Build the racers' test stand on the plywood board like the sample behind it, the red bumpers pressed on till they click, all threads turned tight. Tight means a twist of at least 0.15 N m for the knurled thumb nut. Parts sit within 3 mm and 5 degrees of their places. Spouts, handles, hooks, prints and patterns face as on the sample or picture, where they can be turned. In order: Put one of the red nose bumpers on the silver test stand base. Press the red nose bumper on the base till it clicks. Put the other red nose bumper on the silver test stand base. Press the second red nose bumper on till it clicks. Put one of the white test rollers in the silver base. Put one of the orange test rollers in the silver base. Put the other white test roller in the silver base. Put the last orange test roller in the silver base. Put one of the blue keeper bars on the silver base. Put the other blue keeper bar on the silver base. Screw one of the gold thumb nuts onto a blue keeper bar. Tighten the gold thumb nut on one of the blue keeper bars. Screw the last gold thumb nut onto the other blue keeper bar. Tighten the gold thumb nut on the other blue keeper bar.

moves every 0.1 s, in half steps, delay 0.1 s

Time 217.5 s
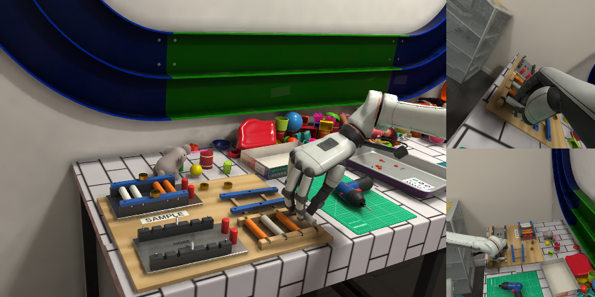C522 R553617464481598501412484455012t521548677i534582678m509582678r486557587l470557579e619554384

R410470458498500507500
R403490456498502509500i499496499m499496498r499501496l500501497
R401500455497502509500
R400500453497502509500r499501497l500501497
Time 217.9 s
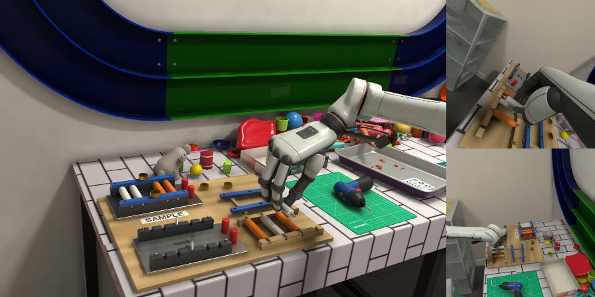C522 R534612456478597499413479456012t521549676i533583678m509582678r486558583l470558575e617553382

R400500453497502511500
R398500451497502511500r500502498l500501498
R400500453497502511500
R400500453497502511500
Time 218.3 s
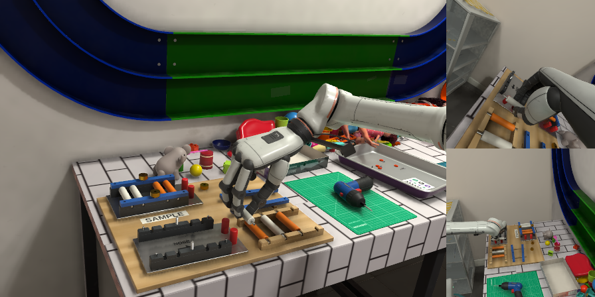C522 R512612445473596496413474458012t521549676i533583678m508582678r486559580l469559573e614554382

R401498455498502513500r499502499
R398500453498502513500
R403500454497502511500
R405502455497502511500
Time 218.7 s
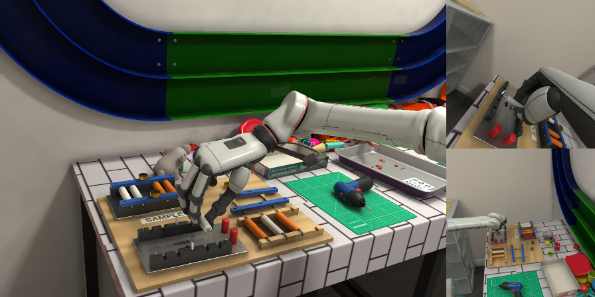C522 R490612435467594494415468459012t521549676i533583678m508582678r485561580l469560572e608555384

R420510463
R442518474
R471514488
hold
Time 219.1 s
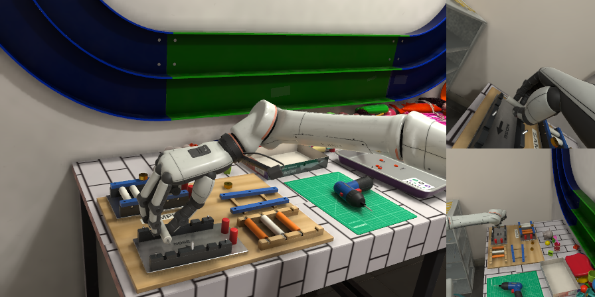C522 R474615428465593493415465460012t521549676i533583678m508582678r485561580l469560572e603556386

hold
hold
hold
R502498499
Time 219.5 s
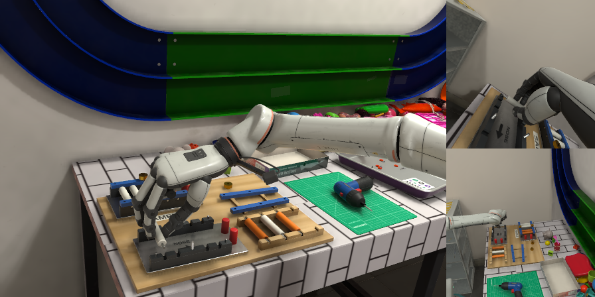C522 R474615428463593493416464460012t521549676i533583678m508582678r485561580l469560572e603556386

R504504499
R503514497499500502500
R503524497
R504528499498500501500
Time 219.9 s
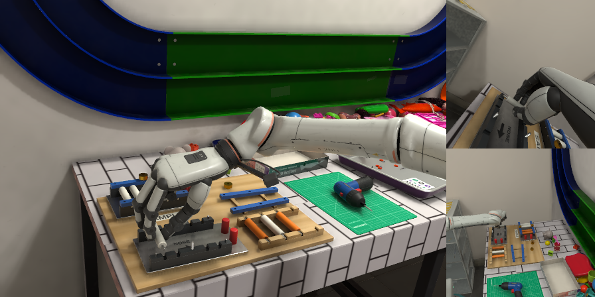C522 R474618427462592493416463460012t521549676i533583678m508582678r485561580l469560572e603556386

R502520501
hold
R502500499
hold
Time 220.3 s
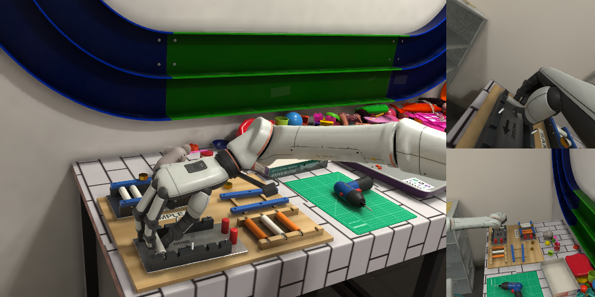C522 R474621427463592492416463460012t521549676i533583678m508582678r485561580l469560572e603556386

hold
R502500499t500505499i500497499m500498499
Rt501500500i500499500m500499500
Rt500499500i500501500m500501500
R502498499t500498500i500502500m500502500
Rt500498500i500503500m500503500
